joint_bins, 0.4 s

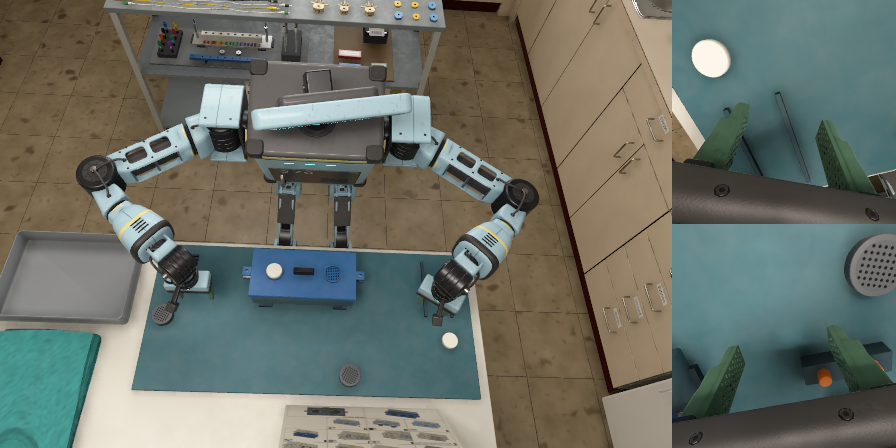R joints 111 64 -93 116 85 -84 51, 443 -317 98, 1 0 -100, 1 -100 0, 74. L joints 101 64 -75 110 86 -94 14, 466 338 132, 0 -1 -100, -51 -86 1, 60. Torso joints 420. Base. Camera 892 14 1358, -48 4 -88, -2 100 5

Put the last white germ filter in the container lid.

120 141 129 83 130 139 70 172 123 121 120 83 120 144 150 140 128 128 128 128
